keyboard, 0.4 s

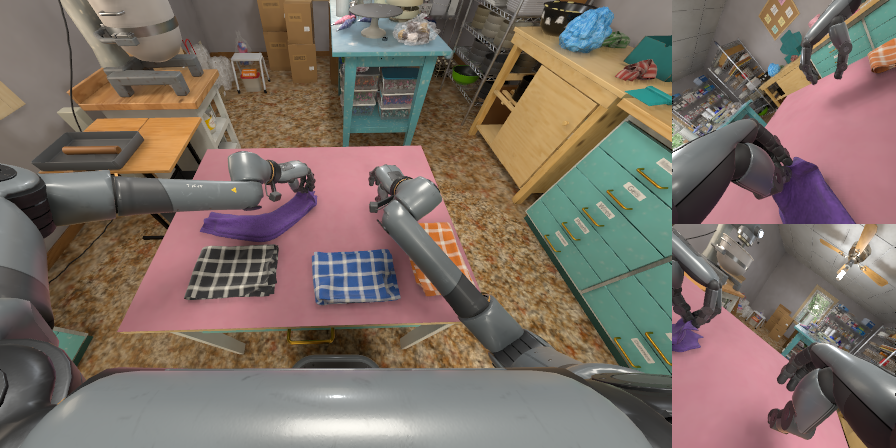R 123 492 479, -10 93 35, -15 -36 92, 36, tips 17 21 123, 26 72 125, 6 73 125, -15 73 121. L -96 521 509, 18 97 16, -70 25 -67, 0, tips 17 -46 120, 25 -59 125, 6 -58 124, -13 -53 121. Base. Head 0 54. Camera 695, 0 81 58, 100 0 0

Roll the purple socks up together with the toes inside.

L> a11 r3 s11 i6 l6
